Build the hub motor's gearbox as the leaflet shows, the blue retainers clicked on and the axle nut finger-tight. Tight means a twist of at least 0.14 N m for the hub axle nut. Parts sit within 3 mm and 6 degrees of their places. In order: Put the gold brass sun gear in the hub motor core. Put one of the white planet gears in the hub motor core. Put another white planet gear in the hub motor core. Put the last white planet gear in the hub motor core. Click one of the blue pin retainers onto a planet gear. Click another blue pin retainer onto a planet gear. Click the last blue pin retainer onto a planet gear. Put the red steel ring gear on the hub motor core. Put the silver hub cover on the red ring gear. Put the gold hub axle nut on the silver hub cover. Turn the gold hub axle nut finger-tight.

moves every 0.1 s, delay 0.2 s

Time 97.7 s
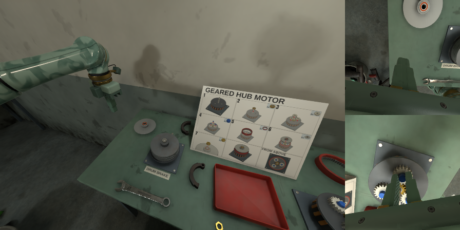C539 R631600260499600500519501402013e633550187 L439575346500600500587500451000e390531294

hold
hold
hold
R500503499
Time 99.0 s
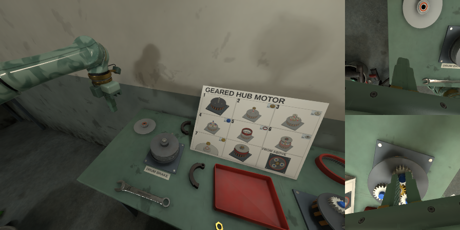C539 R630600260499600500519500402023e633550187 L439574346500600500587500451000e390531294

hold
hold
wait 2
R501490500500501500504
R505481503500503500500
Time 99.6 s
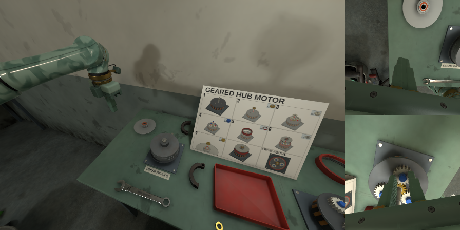C539 R630600260499600500519500402022e633550188 L439574346500600500587500451000e390531294

R517486514500506500500
R530497525500509500500
R538506531500510499500
R540510533500511499500
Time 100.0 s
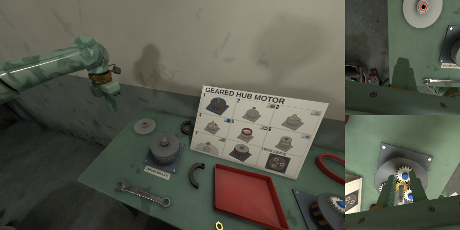C539 R635595264499600500513500401026e635547194 L440574346500600500587500451000e390531294

R540511532500510499500
R539511532500510499500
R539512532500510499500
R537512531500510499500
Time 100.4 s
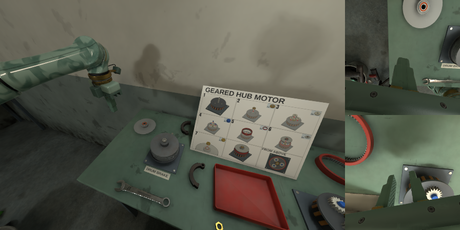C539 R652599277499600500497499400026e638541209 L439574346500600500587500451000e390531294

R530513524501509499500e499493537
R521512516501508499500e498495528
R512508508
R504505502
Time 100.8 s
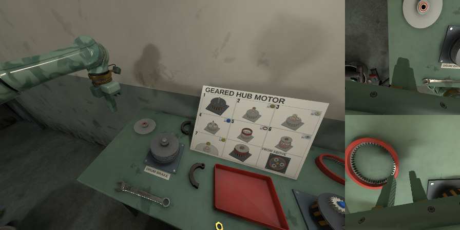C539 R666604289499600499483499401026e638538225 L439574346500600500587500451000e390531293

hold
hold
hold
R500500500
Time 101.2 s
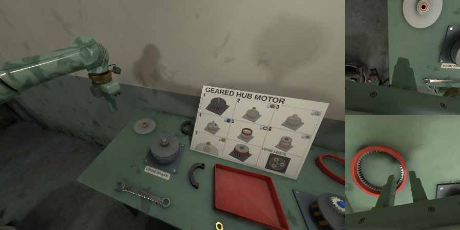C539 R668606290499600500481500402026e637538226 L439574346500600500587500451000e390531294

hold
R501505498500499500500
R502513496500497500500
R503519495500496500500
R502520497500497500500
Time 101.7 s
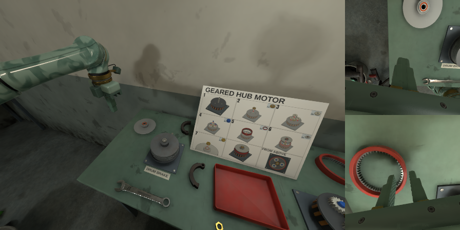C539 R668609290500600500483500401026e638539226 L439574346500600500587500451000e390531294

R500516499
R499510499
R500505499
hold
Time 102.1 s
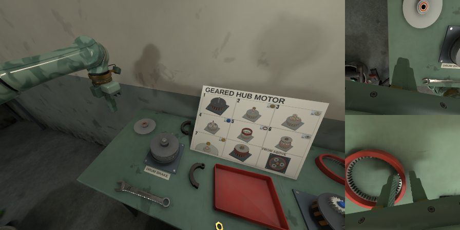C539 R669616289500600500485500401026e637541227 L439574346500600500587500451000e390531294

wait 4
R499499499
hold
hold
hold
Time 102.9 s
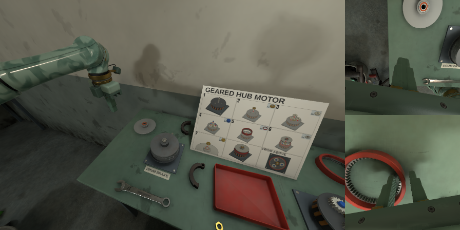C539 R669616289500600500485500401026e637541227 L439574346500600500587500451000e390531294

R500499499500500500474
hold
hold
hold
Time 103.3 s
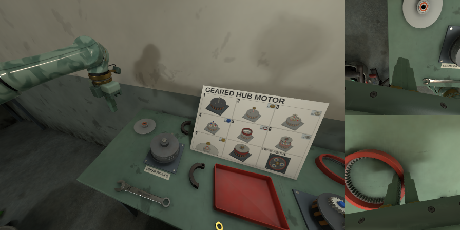C539 R669616289500600500486500401008e637541227 L439574346500600500587500451000e390531294

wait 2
R500489500
R499478498
R492466494
R484459487501501499500
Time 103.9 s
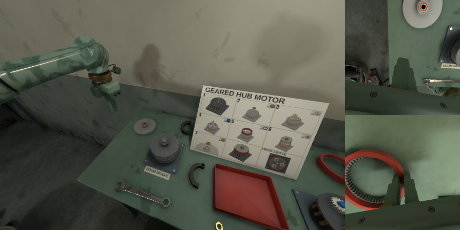C539 R668612288500600499486499401008e637540225 L439574346500600500587500451000e390531293

R475460479
R468467474500501500500
R465472472500501501500
R465472471500501501500
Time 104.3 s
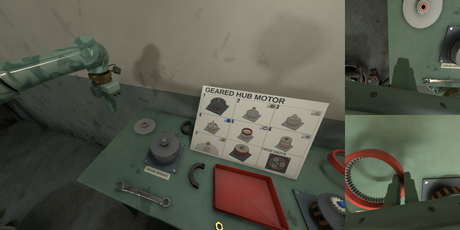C539 R659597280501600500484500401008e638540211 L439574346500600500587500451000e390531294

R465472470
R464473470500502501500
R464474471
R464474471
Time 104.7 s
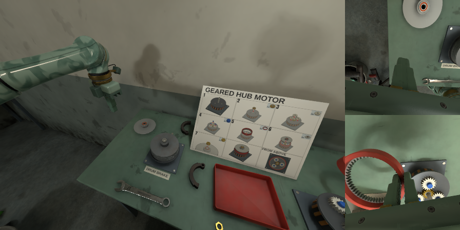C539 R644586268500600500483500401008e636545198 L439574346500600500587500451000e390531294

R464474471500501500500
R464476470e493497478 Le500499500
R464489470500501501500e491495474 Le500499500
R467506473500501501500e489499472
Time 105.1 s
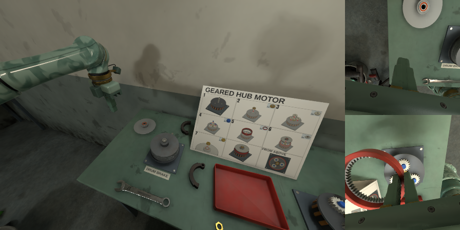C539 R629576256500600500481500402008e634546188 L439574346500600500587500451000e390531294

R478526482e489509476 Le500501500
R489539491501501501500e491514483
R496539497501501501500
R498529499501501500500
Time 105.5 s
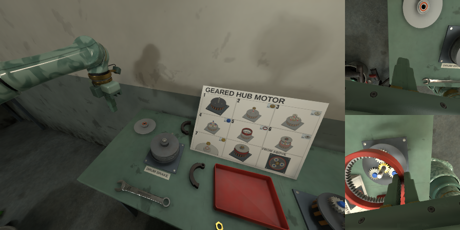C539 R620585248499600500480499402008e630549179 L439574346500600500587500451000e390531294

R499516499
R500506499
R500501500
hold
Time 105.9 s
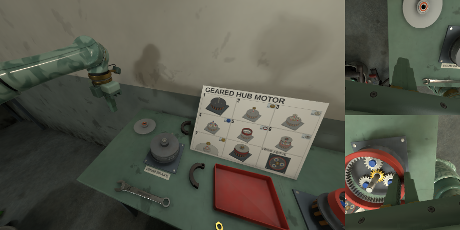C539 R619594248499600500479500402008e628550177 L439574346500600500587500451000e390531294

hold
hold
R500504499
R499509499502499499500
R499510499
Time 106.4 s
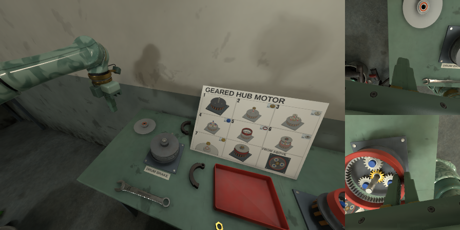C539 R619594248499600500479500402008e628550177 L439574346500600500587500451000e390531294

R500508500502500499500
R500507500e497507496
R500506500
hold
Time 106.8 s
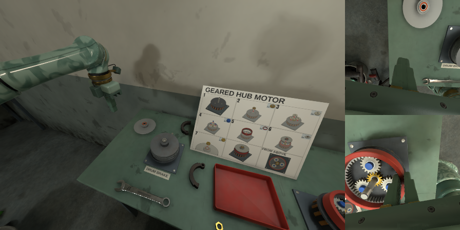C539 R619599248501600502480502402008e627552175 L439574346500600500587500451000e390531294

R500500499
hold
hold
hold
